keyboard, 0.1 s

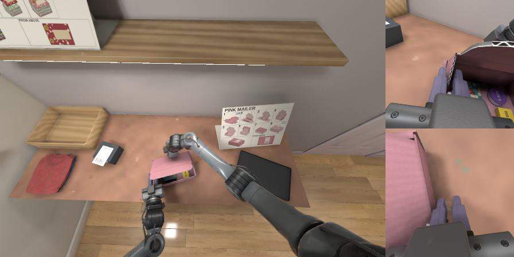R -152 825 291, -34 94 7, -26 -17 95, 14. L -211 750 140, -24 32 91, 97 -1 26, 14. Base. Camera 878, 0 87 49, 100 0 0

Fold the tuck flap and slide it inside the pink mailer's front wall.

L> d3 r3 s10
